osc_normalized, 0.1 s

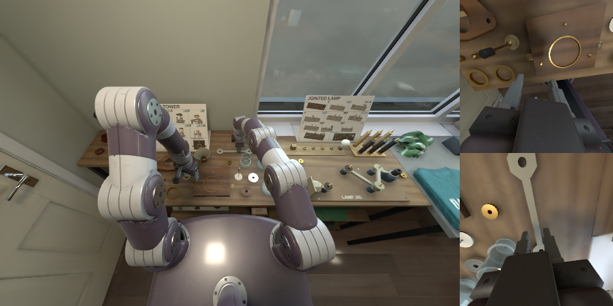R 606 -56 53, 5 -1 -100, 100 0 5, 28. L 358 188 151, 0 0 -100, -35 -94 0, 50. Base. Head 0 54. Camera 16 1 821, 58 0 -81, 0 -100 0

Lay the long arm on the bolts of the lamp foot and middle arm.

[0.004, -0.001, -0.019, 0.000, 0.000, 0.000, 0.40, 0.000, 0.000, 0.000, 0.000, 0.000, 0.000, -0.07, 0.000, 0.000, 0.000, 0.000, 0.000]
